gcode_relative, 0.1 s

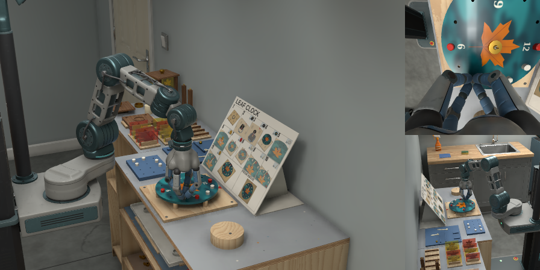R 399 -224 57, 0 0 -100, 72 -69 0, 10, tips 0 -14 157, 14 0 157, 0 15 157, -14 0 158. Base. Camera -140 -1639 871, 37 85 -38, 92 -39 0

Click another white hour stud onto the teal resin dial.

G91 G1 X0.0 Y0.0 Z0.0 A0.0 B0.0 C0.0 S1.8
M100 (thumb) 0.0 2.2 0.0
M100 (index) -2.1 0.0 0.0
M100 (middle) 0.0 -2.0 0.0
M100 (ring) 1.8 0.0 0.0
